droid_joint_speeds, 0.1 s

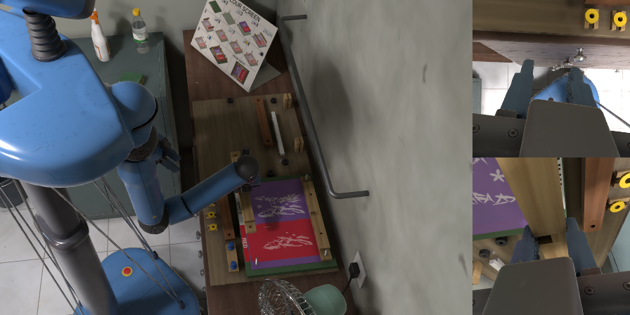R joints 22 -5 119 21 -107 111, 412 -268 108, 21 28 -94, -81 59 0, 34. L joints -45 -22 128 0 -71 -1, 320 -24 107, 40 -40 -82, -71 -70 -1, 40. Torso joints 827. Base. Camera -343 -991 1547, 45 45 -77, 71 -71 0

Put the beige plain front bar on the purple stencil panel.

[0.81, 0.01, 0.01, 0.10, -0.28, -0.71, 0.75, 0.00, 0.00, 0.00, 0.00, 0.00, 0.00, 0.57, 0.000, 0.000, 0.000, 0.00]
